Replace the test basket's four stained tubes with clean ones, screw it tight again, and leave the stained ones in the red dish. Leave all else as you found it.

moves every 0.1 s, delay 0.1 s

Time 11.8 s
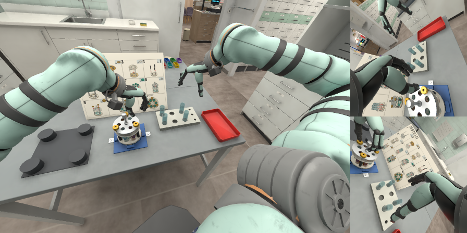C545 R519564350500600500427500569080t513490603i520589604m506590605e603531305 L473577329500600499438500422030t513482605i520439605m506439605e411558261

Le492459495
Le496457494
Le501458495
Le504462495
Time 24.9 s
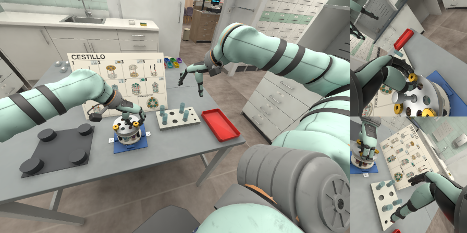C545 R519564350500600500427500569080t513490603i520589604m506590605e603531305 L468596330500600500405500470019t512476604i521444604m506445605e410550260

Li499502500
L499498498i500501501
hold
Le503508501
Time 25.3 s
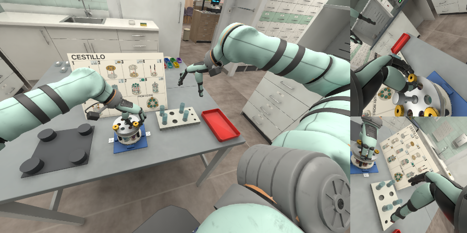C545 R519564350500600500427500569080t513490603i520589604m506590605e603531305 L468596330500600500403500474019t512476604i521445605m506444605e412551262

Li500500499m500500499e504517501
Le505521501
Lt501497500i499500500m500499500e505518501
Li499502500m500501500
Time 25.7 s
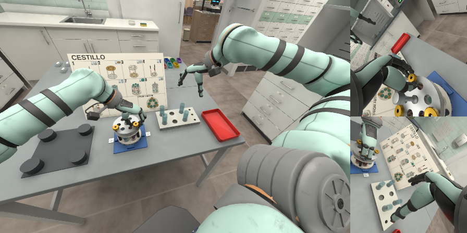C545 R519565350500600500427500569080t513490603i520589604m506590605e603531305 L467596330500600500403500474019t512476604i521444605m506444604e413557261

L500498498500499500500t501494499i499504500m500503500
Lt501496499m500502500
L500499499500489500500t501495499m500502500
L500499499500469501500
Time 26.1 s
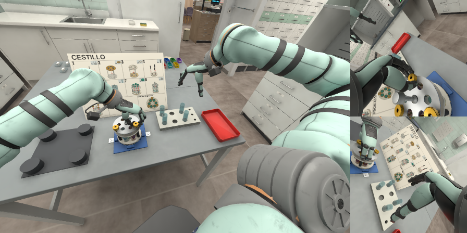C545 R519564350500600500427500569080t513490603i520589604m506590605e603531305 L467596330500600499404500471017t512474604i520445605m506444605e413559261

L499498498500455501500t501493498i499504499m500503499
L500498497501451500500t502492498i499505499
L501499498501450500500i499506498m499503499e494476497
L501498498500449500500t502491497i499507498m499504499
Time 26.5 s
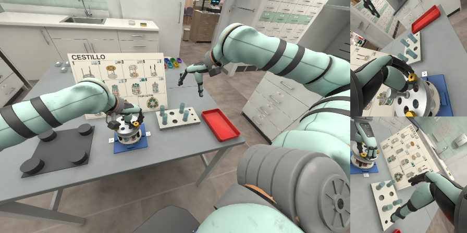C545 R519564350500600500427500569080t513490603i520589604m506590605e603531305 L468596330499600499443499418016t512473604i521445605m506445604e405553257

L501498499500449500500
L501498499501449500500m500503499
L500498499501449500500
L500498499500449501500
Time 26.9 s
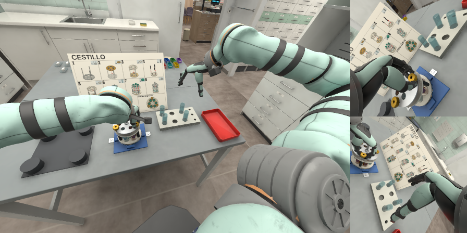C545 R519564351500600500427500569080t513490603i520589604m506590605e603531305 L468596330501600499516499401015t511474604i521446605m505447604e411542261

L500498499500459501500
L500498499500479501500
hold
L498498498500499501500
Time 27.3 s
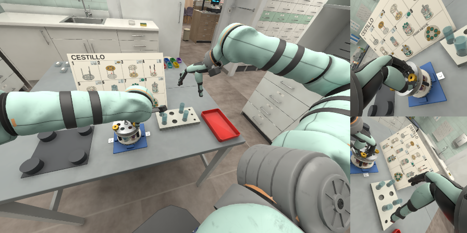C545 R519565350500600500427500569080t513490603i520589604m506590605e603531305 L468596330501600500559499420015t511474604i521446605m505446604e423534265

L499498499
L500498499
Lt503491498i499504499
L499498499500501500500t501496500i499502500m500501500
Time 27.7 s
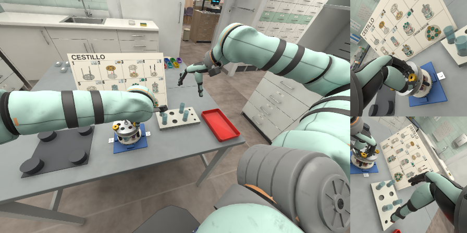C545 R519564350500600500427500569080t513490603i520589604m506590605e603531305 L468596330500600500560500420015t511474604i521446605m505447604e424534266

L499498499500503500500t500501500i500499500m500499500
L499499498500518500500i500499500
L500499498500538500500t500501500i500498500m500498500
L499499498500548499500
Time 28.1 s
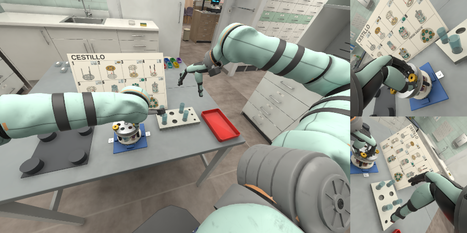C545 R519564350500600500427500569080t513490603i520589604m506590605e603531305 L468596330500600499542500409018t511476604i521445605m505446604e420536265

L499499498500551499500
L499499498500551500500
L499498499500551499500m500501500
L500498499500551499500
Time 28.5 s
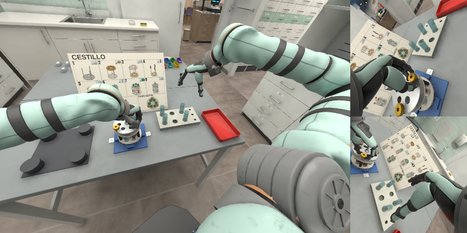C545 R519564350500600500427500569080t513490603i520589604m506590605e603531305 L468596330499600499468498405020t511476604i521443606m505444605e407546258

L500498499501551499500t500500499i500502499
L500499499500551499500
L500499499500549499500
L500499498501533498500
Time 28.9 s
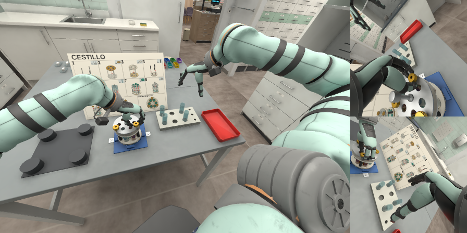C545 R519564350500600500427500569080t513490603i520589604m506590605e603531305 L468596330499600499411499455020t511476604i521444605m505445605e408556259

L500498498501513499500m500501499
hold
hold
Lt502501501i499500501m501498501
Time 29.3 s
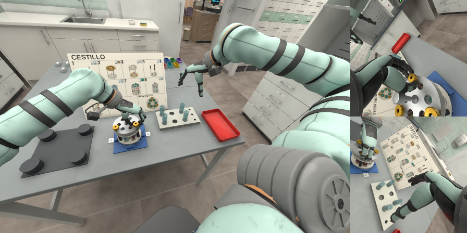C545 R519564350500600500427500569080t513490603i520589604m506590605e603531305 L467596330500600500404500474019t511476603i521444605m505445604e413559261

Lt502498501i499503501
Lt501497501i499499500
L500499498500496500500t500498500i500501499
L500499498500478501500t501497499i500503499m500502500
L499499498500459501500t501494498i499506499m499504499
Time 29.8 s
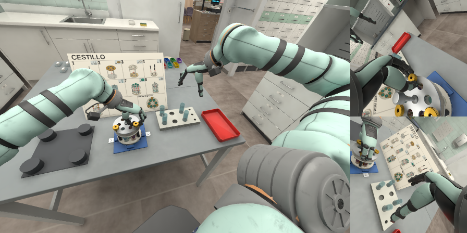C545 R519564350500600500427500569080t513490603i520589604m506590605e603531305 L468596330500600500404500471019t512475605i520444605m506443605e412559261

L500498498500451500500t501496498i499504499m499503499
L500498498501449499500t501495499i499505499
L500498498501449499500t501494499
L501498498500449500500t501493498i499505499m500502499
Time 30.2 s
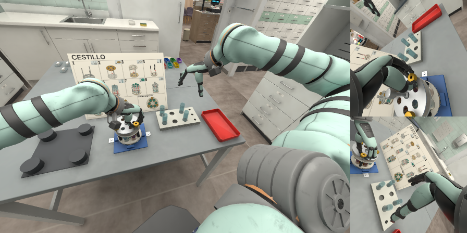C545 R519564350500600500427500569080t513490603i520589604m506590605e603531305 L468596330499600499445499417016t512474604i520445605m505445605e405550257

L500498499500449500500t501493498i499506499m500503499
L500498499501449500500
L500498499501449500500t501491498i499507498m500503499
L500498499500453500500
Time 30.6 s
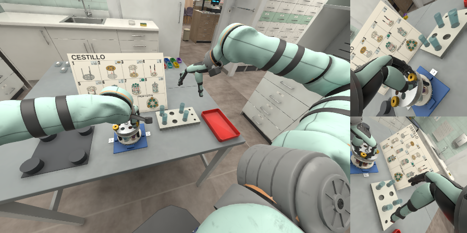C545 R519564351500600500427500569080t513490603i520589604m506590605e603531305 L468596330500600499518499402015t512474604i520446605m505446604e413538262

L500498499500471501500
L499498498500489501500
L499498498t503492498i499504499m500502500
Lt503494498m500501500
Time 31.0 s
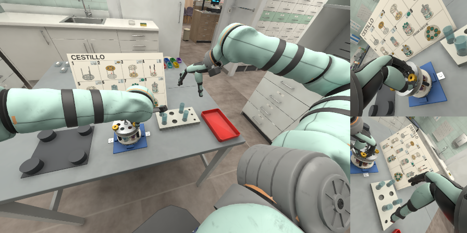C545 R519565350500600500427500569080t513490603i520589604m506590605e602531305 L467596330500600500560500420015t511474604i521447605m505446604e424532265

Lt502495499i499503499
L500498498501501500500t500498500i500501500
L500498499500505500500t499500500i500500499m500499500
L499499499500523500500t499501500i500499500m500498500
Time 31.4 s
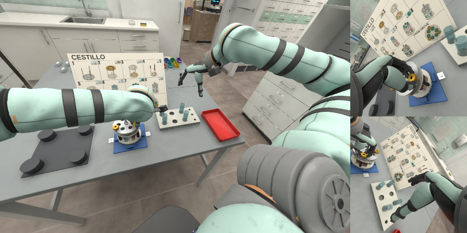C545 R519564350500600500427500569080t513490603i520589604m506590605e603531305 L468596330500600500559500420016t512475604i521446605m505446605e425532265

L499499498500541499500t499501500i500498500m500497500
L498499497500549499500
L499499498500551499500m500500499
L500498499500551499500m500501500
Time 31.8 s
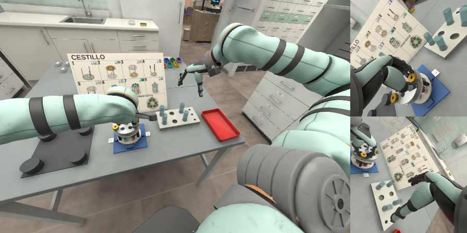C545 R519564350500600500427500569080t513490603i520589604m506590605e603531305 L468596330500600499512499401020t511476605i521444605m505444605e412539261

L500498499501551499500
L500498499501551499500m500501500
L499498499500551499500
L500499499500551499500
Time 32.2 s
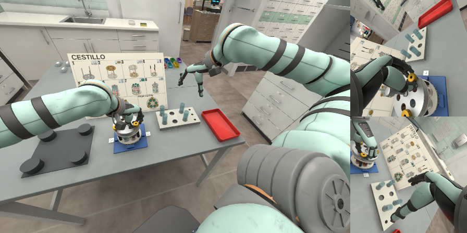C545 R519564350500600500427500569080t513490603i520589604m506590605e603531305 L467596330499600499439499421020t511477605i521443605m505444605e405550257

L500499499501548499500
L501498498501530499500m500501500
hold
L499498498500501500500
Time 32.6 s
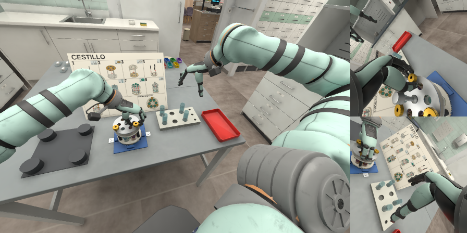C545 R519565350500600500427500569080t513490603i520589604m506590605e603531305 L468596330500600500404500473020t511477605i521444605m505445604e412558261

hold
hold
Lt502497500i499503500m500499500
Li499501500m501500500
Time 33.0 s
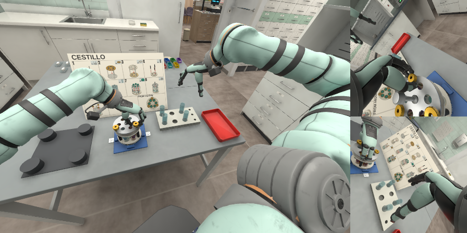C545 R519564350500600500427500569080t513490603i520589604m506590605e603531305 L467596330500600500403500474020t511476605i521444605m505444605e413558262

L500499498500499500500t502494498i499503499m500502499
L500499498500495500500t501491497i499504499m500504499
L500499498500478501500t501493498i499503499m500503499
L499498498500459501500
